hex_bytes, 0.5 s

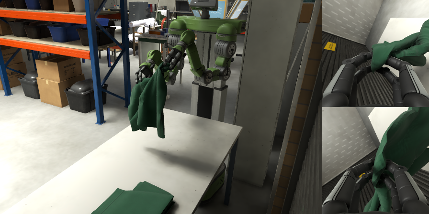R -117 488 1465, -31 41 -86, 58 79 17, 0, tips 19 -4 148, 18 11 148, -18 8 148, -18 -8 148. L 40 369 1367, -47 49 -74, -15 78 61, 1, tips 18 10 144, 18 -7 144, -18 -9 144, -18 6 142. Base. Camera 1702, 0 41 91, 100 -1 0

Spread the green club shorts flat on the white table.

77C7617046D480E573FFF80080080080080080080080080080080080062A8B17E970188888AFFF800800800800800800800800800800800800800800800
